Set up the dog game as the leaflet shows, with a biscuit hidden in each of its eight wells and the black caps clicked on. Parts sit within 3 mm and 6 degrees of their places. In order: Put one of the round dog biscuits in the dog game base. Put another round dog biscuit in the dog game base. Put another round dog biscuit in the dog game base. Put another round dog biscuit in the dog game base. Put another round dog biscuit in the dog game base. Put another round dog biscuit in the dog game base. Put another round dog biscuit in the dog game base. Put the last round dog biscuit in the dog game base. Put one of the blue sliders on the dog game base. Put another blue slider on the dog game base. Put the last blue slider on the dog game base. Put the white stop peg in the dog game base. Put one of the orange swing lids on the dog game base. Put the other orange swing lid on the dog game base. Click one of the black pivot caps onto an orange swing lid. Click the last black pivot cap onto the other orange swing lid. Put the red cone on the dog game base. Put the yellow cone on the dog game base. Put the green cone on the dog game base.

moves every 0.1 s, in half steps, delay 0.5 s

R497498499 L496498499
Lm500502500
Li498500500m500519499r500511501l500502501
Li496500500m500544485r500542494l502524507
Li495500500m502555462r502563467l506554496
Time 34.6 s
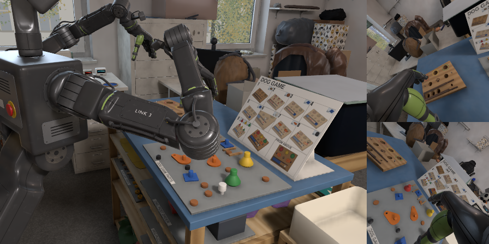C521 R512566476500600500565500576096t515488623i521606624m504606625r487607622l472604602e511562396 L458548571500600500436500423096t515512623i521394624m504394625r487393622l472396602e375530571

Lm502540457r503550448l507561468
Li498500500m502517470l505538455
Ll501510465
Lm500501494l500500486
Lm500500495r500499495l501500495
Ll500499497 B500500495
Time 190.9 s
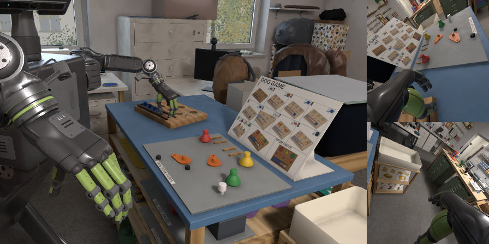C521 R469566342500600500597500475096t515488623i521606624m504606625r487607622l472604602e399563307 L484610561500600500414500551032t515477624i524429625m507430625r490460566l479461559e391554566

L540498399498506501500e581504510
L542498399500506500500
L542498399500506500500
L540498399500506500500
L538500400500506500500
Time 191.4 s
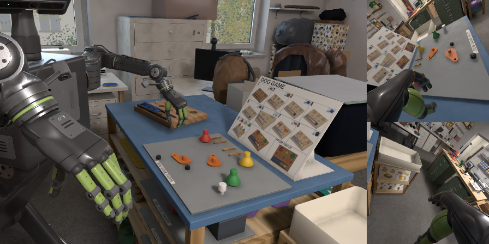C521 R469566342500600500597500475096t515488623i521606624m504606625r487607622l472604602e398563307 L497610530500600500417500556032t515477624i524429625m507430625r490460566l479461560e409551571

L540498399499506498500
L540498399499504498500
L538498400499504498500
L538498400500506500500e605504448
L538498400500506500500
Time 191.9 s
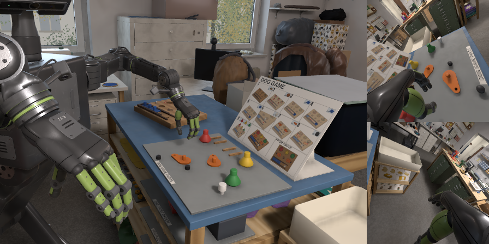C521 R470566342500600500597500475096t515488623i521606624m504606625r487607622l472604602e399563307 L508610502499600500421499561032t515477624i524429625m507430625r490460566l479461559e437553570

L538496400499506498500
L538498400499506498500
L538498400499506498500
L536498403499506498500
L536498407499506498500e562498416
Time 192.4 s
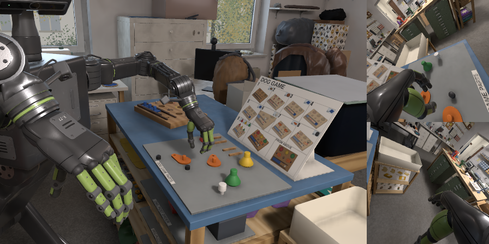C521 R470566341500600500597500475096t515488623i521606624m504606625r487607622l472604602e399563307 L520610475499600501424499565032t515477624i524429625m507430625r490460566l479461559e466554557

L532500416500504500500
L522508443498504501500
L509514470497502499500
L501508491
hold
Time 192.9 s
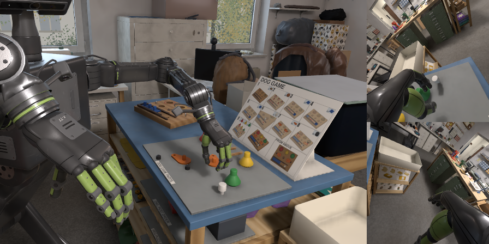C521 R470566341500600500597500475096t515488623i521606624m504606625r487607622l472604602e398563307 L531610447500600501428499570032t515477624i524429625m507430625r490460566l479461559e487556535

hold
hold
hold
hold
L499498504
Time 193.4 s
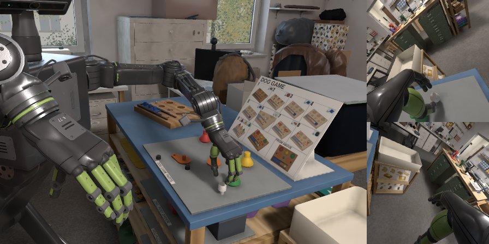C521 R470566341500600500597500475096t515488623i521606624m504606625r487607622l472604602e398563307 L534613438500600500429500571032t515477624i524429625m507430625r490460566l479461559e491557527

L497498505
hold
hold
hold
L502516499
L506534498
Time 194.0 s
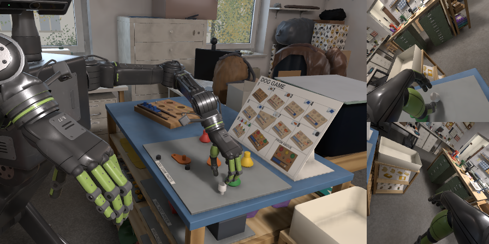C521 R470566341500600500597500475096t515488623i521606624m504606625r487607622l472604602e398563307 L534613439500600500430500571032t515477624i524429625m507430625r490460566l479461559e491557527

L504536499
L500528500
L498516501
hold
hold
Lt500495500i500504500m500504500
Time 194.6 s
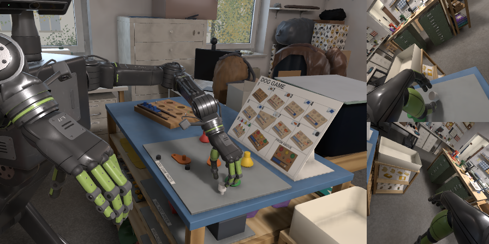C521 R470566341500600500597500475096t515488623i521606624m504606625r487607622l472604602e398563307 L535618438500600500430500571032t515477624i524429625m507430625r490460566l479461560e491560526

hold
Lm500504500
Lt500496500i500504500m500504500
Lt500496500m500504500
Li500504500m500504500
Lt499501500i500504500m500499500
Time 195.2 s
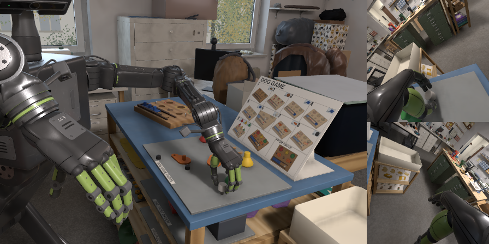C521 R470566341500600500597500475096t515488623i521606624m504606625r487607622l472604602e398563307 L535621438500600500430500571028t515474624i524431625m507432625r490460566l479461559e491561526

Li500504500m500499500
Lt500497499i500499500m500501500
Lt501491498i499500499m500504499r500500498l500500499
Lt501492498r500500497l500500497
Lt501495499
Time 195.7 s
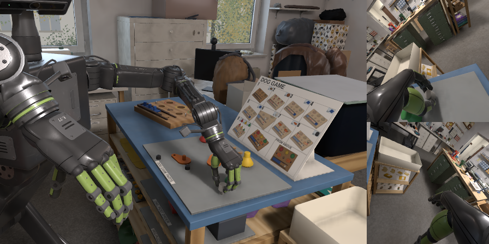C521 R470566341500600500597500475096t515488623i521606624m504606625r487607622l472604602e398563307 L535621438500600500430500571019t516471625i524436625m507436625r490460566l479461559e491561526

Lt501495499i500503500r500500497l500500497
Lt501494499m499504499r500500497
Lr500500497l501499498
L499494503t500493498i499503499r500500497l501499498
L499476503t500492498i499504499m500505498l500499498
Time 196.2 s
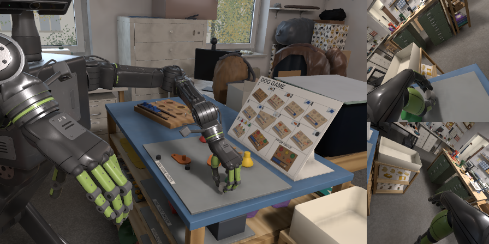C521 R470566341500600500597500475096t515488623i521606624m504606625r487607622l472604602e398563307 L535621438500600500429500571018t515469624i523436625m507436625r490460564l479461558e491561526

L496458508r500499498l500499498
L487450538500496500500
L475454573500492500500r499499498l500499498e467468563
L467470596500490500500t500491498r499499498e451480578
L463488604500490500500t500490497i500505498m500505498e440494582
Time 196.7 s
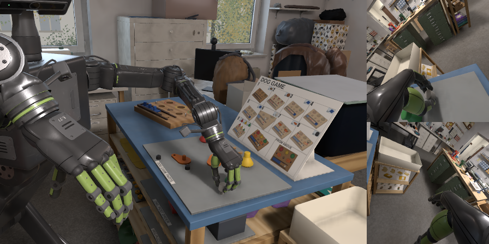C521 R470566341500600500597500475096t515488623i521606624m504606625r487607622l472604602e398563307 L535620438500600500429500571017t516469624i523437625m506437625r490460560l479460554e491561526

L464498606500488500500r500499499e431496580
L466500605501488502500r500499499
L463500604501488502500i499504499
L463498604500488500500
L464498606500488500500
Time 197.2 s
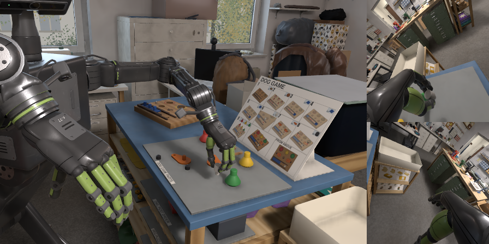C521 R470566341500600501597500475096t515488623i521606624m504606625r487607622l472604602e398563307 L529610454500600500425500567017t515469624i523437625m506437625r490458557l478458551e480555544

L464498606501490502500
L463500604501490502500
L463498604500488500500
L465498603502488499500
L465498601501488502500e403494518
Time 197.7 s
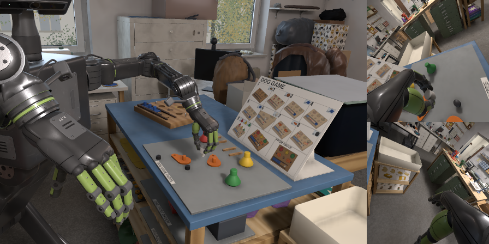C521 R470566341500600500597500475096t515488623i521606624m504606625r487607622l472604602e398563307 L520610483501600500418501557017t515469624i524437625m506437625r490458556l478458551e456554563

L465498603501488502500e405502511
L465498603500490500500
L465500603500490500500
L463500604501488502500
L465498603500488500500t502490498m500506498r500499500
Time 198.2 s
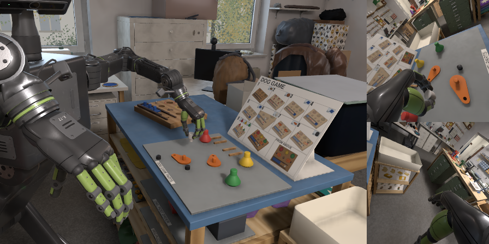C521 R470566342500600500597500475096t515488623i521606624m504606625r487607622l472604602e398563307 L511610509501600500413501549017t515469624i524437625m506437625r490458556l478458551e433552571

L465498603500488500500e442506489
L465498603502488499500e448512487
L465498603503488501500e461510489
L467498603501488502500
L467498603500488500500
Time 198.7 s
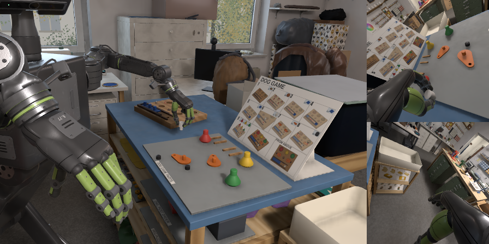C521 R469566342500600500597500475096t515488623i521606624m504606625r487607622l472604602e398563307 L500610541500600500408500538017t515469624i524437625m506437625r490458556l478458551e405550570

L468500598500490500500
L471502587500490500500
L481508560
L491514532503496501500
L497510511
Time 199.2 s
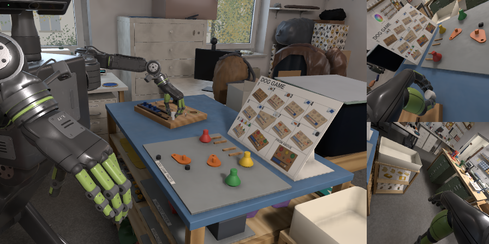C521 R469566342500600500597500475096t515488623i521606624m504606625r487607622l472604602e398563307 L490610569500600500404500527017t516469625i524437625m507437625r490457556l478458551e394553567

hold
hold
Lt500490497
hold
hold
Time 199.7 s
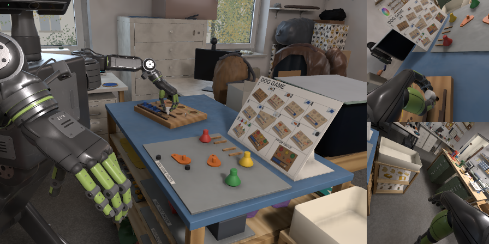C521 R469566342500600500597500475096t515488623i521606624m504606625r487607622l472604602e398563307 L484612587500600500402500521017t516469625i524437625m507437625r490457556l478458551e393555567

L501498497
L503498495
L503498495
hold
hold
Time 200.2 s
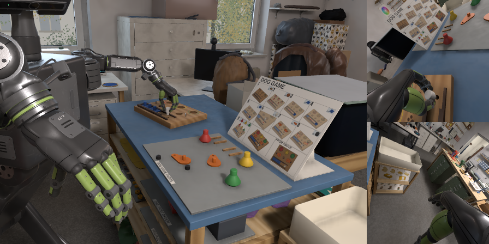C521 R469566342500600500597500475096t515488623i521606624m504606625r487607622l472604602e398563307 L484612587500600500402500521017t516469624i524437625m507437625r490457556l478458551e393555567

L501500497
L501504497
L502508499
L500510500
L500510500
L502506499499510498500
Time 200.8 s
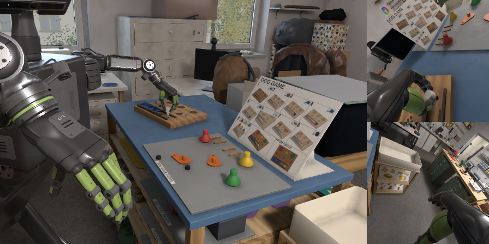C521 R469566342500600500597500475096t515488623i521606624m504606625r487607622l472604602e398563307 L484612586500600500402500521017t516469624i524437625m507437625r490457556l478458551e393555567

L501502497499526498500
L501502497500536500500
L501502497500538500500
L502500499500538500500
L502500499500538500500
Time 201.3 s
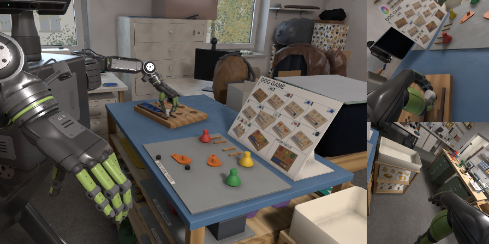C521 R469566342500600500597500475096t515488623i521606624m504606625r487607622l472604602e398563307 L484615586500600500402500522017t516469624i524437625m507437625r490457556l478458551e394556567

L501502497500536500500
L501506497500532500500
L501510497501524502500
L502510499501514502500
L501508497500506500500
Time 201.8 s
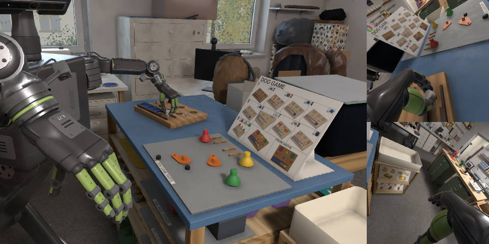C521 R469566342500600500597500475096t515488623i521606624m504606625r487607622l472604602e398563307 L484616586500600500415500553017t516469624i524437625m507437625r490457556l478458551e401560569

L499508498
L499506498
hold
hold
Lt499490497
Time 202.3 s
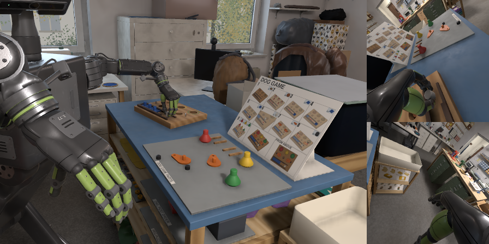C521 R469566342500600500597500475096t515488623i521606624m504606625r487607622l472604602e398563307 L484618586500600500429500571017t516469624i524438625m507437625r490457556l478458551e406560570

Lt500495499i500502500m500502499
Lt500501500i500499500m500499500
Lt500502500i500497500m500498500
Lt500504500i500495500m500496500
Lt500506500i500494500m500494500r500502502l500501501
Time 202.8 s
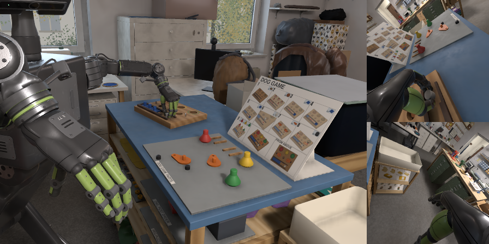C521 R469566342500600500597500475096t515488623i521606624m504606625r487607622l472604602e398563307 L484619586500600500429500571017t516469624i524438625m507437625r490457556l478458551e406561570

Lr500503504l501503503
Lt500502500r500502507l500502505
Ll500501503
L501486497r500500504l500500502
L504466492r500500502l501500502
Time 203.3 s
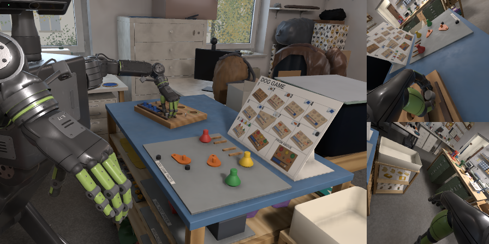C521 R469566342500600500597500475096t515488623i521606624m504606625r487607622l472604602e398563307 L484619586500600500429500571024t515473625i524434625m507434625r490457556l478458551e406561570

L515462466r500500502
L531470432t500498500m500502500r500500502l500500503
L542480407500498500500t500495500i500504500m500505500e500498500
L546490400l500500502e509500501
L545498398500498500500t500498499i500499500m500501499e522498504
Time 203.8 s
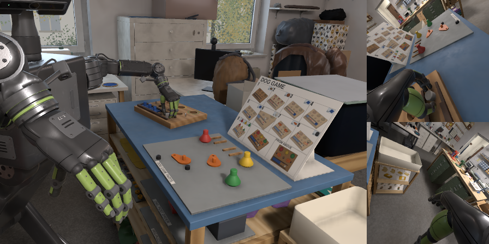C521 R469566342500600500597500475096t515488623i521606624m504606625r487607622l472604602e398563307 L485618586500600500429500571031t515476625i524431625m507430625r490460564l478461556e406560570

L545500398500498500500t500494499i500501500m500503499r500500499l501500499
L545498398500496500500t499500500m499500500r500501500l501500500
L546498400r500500501
L546498400i500501500r500500501l500500501
L546500400500498500500t500501500
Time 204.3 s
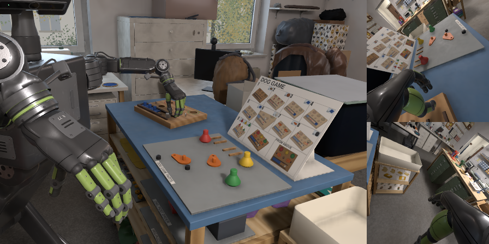C521 R469566342500600500597500475096t515488623i521606624m504606625r487607622l472604602e398563307 L494612565500600500429500570023t515472625i524434625m507435625r490460566l478461559e408559571

L545498398500496500500m501500500
L545498398
L546498400499498498500
L546498400499496498500
L544498400
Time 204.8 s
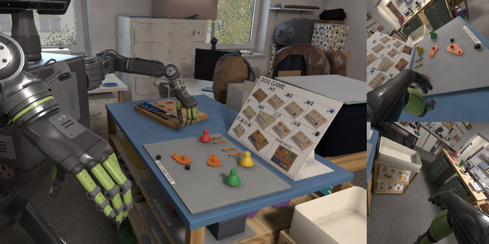C521 R469566342500600500597500475096t515488623i521606624m504606625r487607622l472604602e398563307 L507612537500600500427499568022t515471624i524434625m506435625r490460566l479461560e422555572

L544498400
L543498403500496500500
L540500408e585494458
L530506430499498498500e564494465
L518512459e539500477
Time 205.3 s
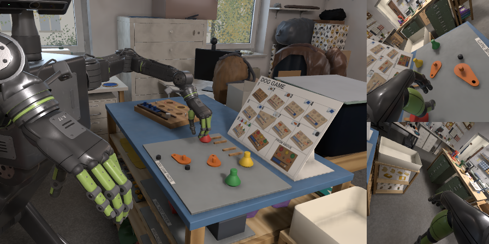C521 R470566342500600500597500475096t515488623i521606624m504606625r487607622l472604602e398563307 L519612512500600500425499567022t515472624i524434625m507435625r490460566l479461560e440553569

L507510483e518504490
Le505500496
L498498501
hold
hold
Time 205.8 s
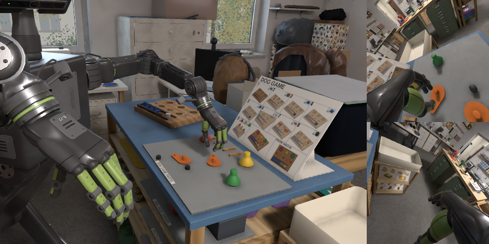C521 R470567341500600500597500475096t515488623i521606624m504606625r487607622l472604602e398562307 L532613486500600500424499565022t515472624i524434625m507435625r490460566l479461560e465552558

hold
L497498503
L495498504
hold
hold
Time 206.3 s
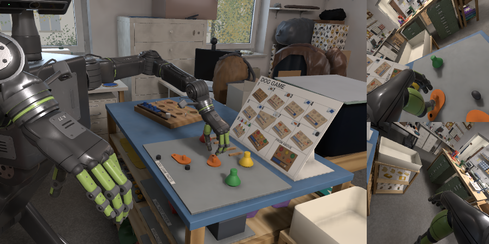C521 R470566341500600500597500475096t515488623i521606624m504606625r487607622l472604602e398563307 L532615485500600500424500565022t515472624i524434625m507435625r490460566l479461560e465552557

L498500501
L500508500
L503518497
L503526497
L501530497
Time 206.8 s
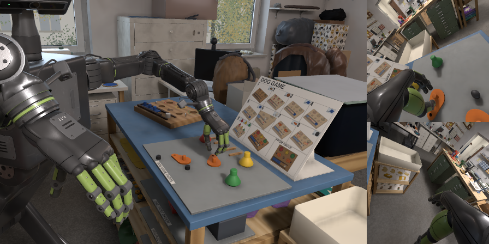C521 R470566341500600500597500475096t515488623i521606624m504606625r487607622l472604602e398563307 L532615485500600500424500565022t515472624i524434625m507435625r490460566l479461560e465552558

L500526500
L498516501
L498506501
hold
hold
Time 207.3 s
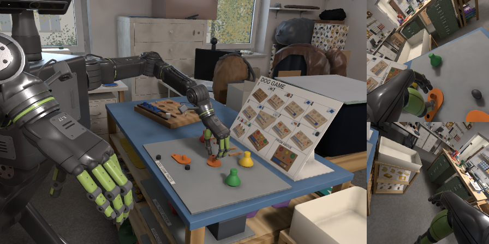C521 R470566341500600500597500475096t515488623i521606624m504606625r487607622l472604602e398563307 L533620485500600500424500565022t515472624i524434625m507435625r490460566l479461560e467554556

Lt500496500i500504500m500505500
hold
Lt500496500i500504500m500505500
Lt500496500i500504500m500505500
Lt500496500i500504500m500505500
Lt500496500i500505500m500505500
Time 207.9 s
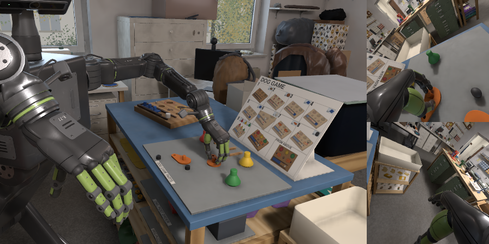C521 R470566341500600500597500475096t515488623i521606624m504606625r487607622l472604602e398563307 L533623485500600500424500565020t515471624i524435625m507436625r490460566l479461560e467555556

Lt500501500i500505500m499500500
Li500505500
Lt500496499i499501500m500503499
Lt501490498i499501499m500505499r500500498l500500498
Lt501491498r500500497
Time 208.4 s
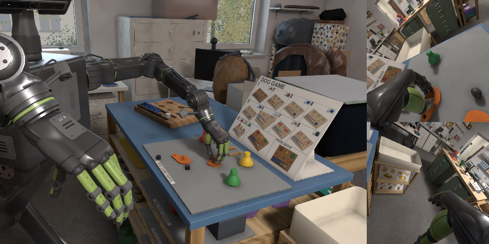C521 R470566341500600500597500475096t515488623i521606624m504606625r487607622l472604602e398563307 L533623485500600500424500565008t515466625i524442625m507443626r490460566l479461560e467555556

Lt501492498i499502499m500504498r500500497l501500497
Li499503499r500500497
Lr500500497l501499497
Lt500492498i500504499r500500497
Lr500500497l500500498
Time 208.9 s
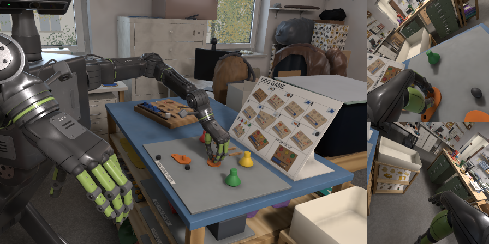C521 R470566341500600500597500475096t515488623i521606624m504606625r487607622l472604602e398563307 L533623485500600500424500565006t515465625i524443626m506444626r490460565l479461558e467555556

Lm499505498r500500497l500500498
L498488501r500499498
L498470501t500491497r500499498l500499498
L495448512500498500500
L485432532500494500500r499499499l500499499
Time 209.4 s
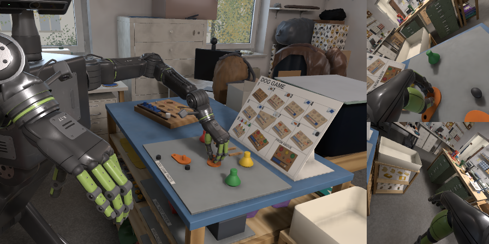C521 R470566341500600500597500475096t515488623i521606624m504606625r487607622l472604602e398563307 L533623485500600500424500565006t515465625i524444626m507444626r490460560l479460555e467555556

L474438556500492500500
L464466580500488500500
L460486594498486501500t501491497i498505498r500499499l500499499
L459496597501486502500t501490497m500506497
L459498597501486502500t500493498i499503498m500504498r500499499
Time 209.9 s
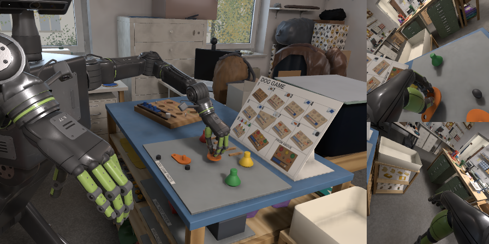C521 R470566341500600500597500475096t515488623i521606624m504606625r487607622l472604602e398562307 L532613488500600500422500563005t515464624i524444626m506444626r490459558l479459552e463553559

L459498597500486500500e410510522
L459498595500486500500l500500501e412512515
L459498595501486502500t500493498r500500501e417514509
L461498596500486500500
L461500596500486500500
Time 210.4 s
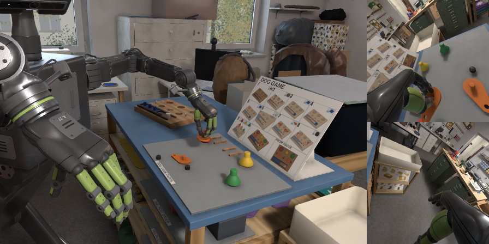C521 R470566342500600500597500475096t515488623i521606624m504606625r487607622l472604602e398563307 L521608513500600500415500553005t515465624i523443625m506444625r490458556l478458551e440553569

L459500597501486502500
L461498596501486502500
L461498596500486500500e445514492
L461498596502486499500
L460498594502486499500
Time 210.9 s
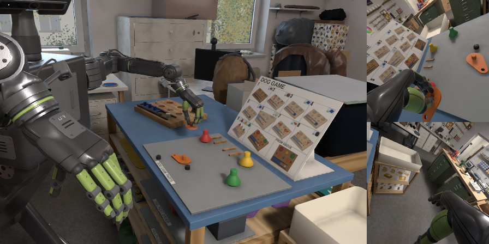C521 R470566342500600500597500475096t515488623i521606624m504606625r487607622l472604602e398563307 L510609539500600499409501541006t515465624i524443625m506444625r490458557l478458552e417556572

L460498594500486500500
L461498596500486500500
L461498596501486502500e477512493
L461496596501486502500
L463498596500486500500
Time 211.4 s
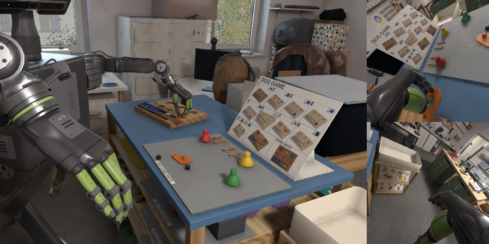C521 R469566342500600500597500475096t515488623i521606624m504606625r487607622l472604602e398563307 L500608563500600500404500529006t515465624i524443625m506444625r490458557l478458552e404558570

L462498594502486499500
L460498594503484501500
L460496594502484499500
L463496596500486500500
L464498591501486502500m500505498
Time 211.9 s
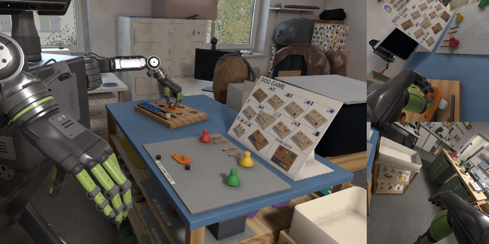C521 R469566342500600500597500475096t515488623i521606624m504606625r487607622l472604602e399563307 L488608593500600499401500515006t515465624i524443625m506444625r490458557l478458552e397561568

L466500584503488501500t500492497i499504499r500499499
L475504567502490499500t500491497m500506497l501500499
L485510538t500490497i499505499
L493512517503496501500r500500499
hold
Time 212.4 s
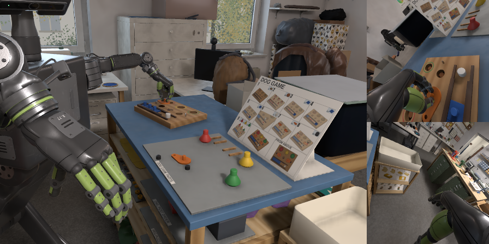C521 R469566342500600500597500475096t515488623i521606624m504606625r487607622l472604602e399563307 L476609619500600499400500501006t515465624i524443625m506444625r490458557l478458552e401561569

hold
hold
hold
hold
L503498497
